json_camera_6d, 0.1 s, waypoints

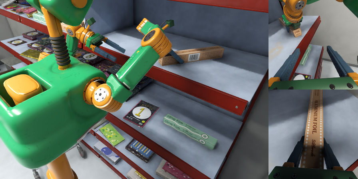R 205 -143 837, 71 45 54, 26 55 -80, 44. L -70 -153 786, 86 50 -6, -37 55 -75, 80. Camera 820, -1 -81 -58
{"right": {"position": [0.205, -0.143, 0.837], "rotation": [0.656, -0.703, -0.275, 0.255, 0.549, -0.796], "gripper": 0.044}, "left": {"position": [-0.070, -0.153, 0.786], "rotation": [0.343, -0.671, -0.658, -0.373, 0.545, -0.751], "gripper": 0.080}}

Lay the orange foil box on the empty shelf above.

{"right": {"position": [0.205, -0.142, 0.838], "rotation": [0.659, -0.699, -0.276, 0.248, 0.549, -0.798], "gripper": 0.080}, "left": {"position": [-0.070, -0.153, 0.786], "rotation": [0.344, -0.675, -0.652, -0.369, 0.542, -0.756], "gripper": 0.080}}
